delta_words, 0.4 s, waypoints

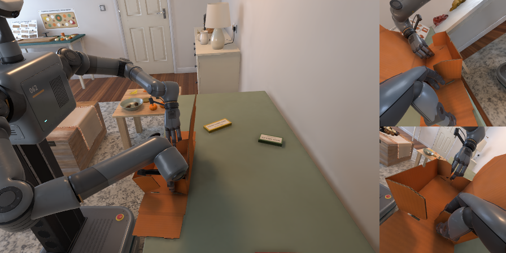R -94 606 570, -8 100 -1, 12 2 99, 0, tips 19 39 123, 24 54 125, 6 50 123, -13 49 119. L -117 591 840, 0 100 3, -11 -3 99, 72, tips 16 -2 124, 28 -91 125, 6 -90 125, -17 -91 121. Base. Camera 1406, -3 53 85, 100 6 0

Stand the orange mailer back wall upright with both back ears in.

R left 2 down 11 tipleft 1 open 1t501521491i499487494m500498498r500500500 L right 5 down 1 near 54 cw 1 open 1t500500500i500500500m500497500r500500500 B500500500
